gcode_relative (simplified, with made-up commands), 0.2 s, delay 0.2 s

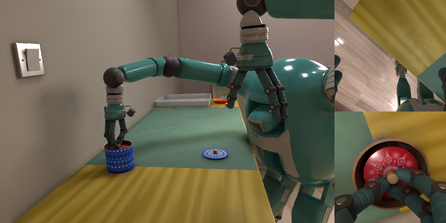R 665 -204 970, 7 6 -100, 82 57 9, 1, tips 0 -9 145, 12 16 147, -12 3 144. L 452 229 1136, 0 0 -100, 0 -100 0, 126, tips 0 75 145, 12 -74 147, -12 -74 147. Base. Camera 895 648 1268, -45 -87 -22, -88 47 -6

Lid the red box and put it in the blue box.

T1 G91 G1 X0.5 Y0.4 Z-2.3 A0.0 B0.0 C0.0 S0.0
